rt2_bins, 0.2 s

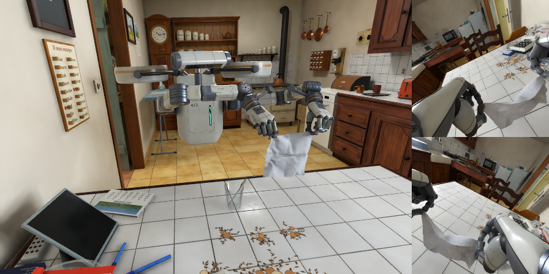R 445 235 980, 12 28 -95, 99 7 15, 0, tips 18 38 106, 19 51 107, 7 45 62, -10 43 56, -22 42 51. L 441 398 978, 14 -25 -96, -99 -4 -13, 0, tips 17 -37 106, 20 -50 108, 6 -44 67, -10 -42 59, -21 -40 53. Camera 1191 -105 1260, -94 11 -32, 13 99 -4

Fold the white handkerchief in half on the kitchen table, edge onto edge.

0 147 128 126 129 122 126 254 128 128 128 128 128 128 128 128 128 128 128 128 128 128 128 147 129 126 128 124 130 255 128 128 128 128 128 128 128 128 128 128 128 128 128 128 128
